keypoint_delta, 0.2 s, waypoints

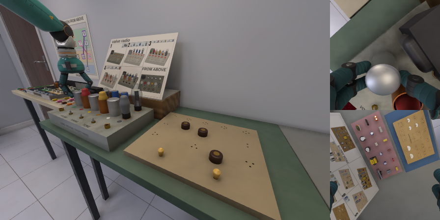R 383 -98 -241, 0 100 1, -66 -1 75, 126, tips 0 -75 146, 12 74 147, -12 74 147. L -383 142 529, 0 100 1, 94 -1 35, 34, tips 0 25 144, 12 -26 146, -12 -26 146. Base. Head 49 23. Camera 235, 0 39 92, 100 0 0

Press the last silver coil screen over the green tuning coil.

R500500500 L500509500486500495514500505t500469486i500526491m500526491
